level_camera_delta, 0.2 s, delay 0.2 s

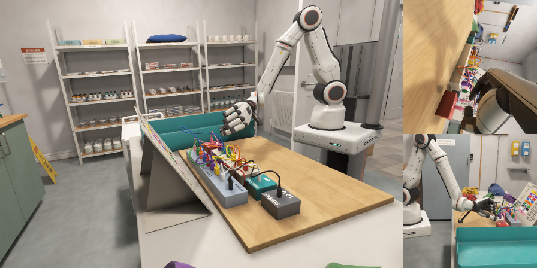R 66 284 945, -89 45 -12, 7 -12 -99, 6, tips 24 47 155, 25 87 157, 9 62 105, -14 57 94, -30 56 84. Base. Camera 388, -2 29 96, 100 6 0

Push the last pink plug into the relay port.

R512493501500500500499t500500500i500499500m500500500r500500499l501500500 B500500500
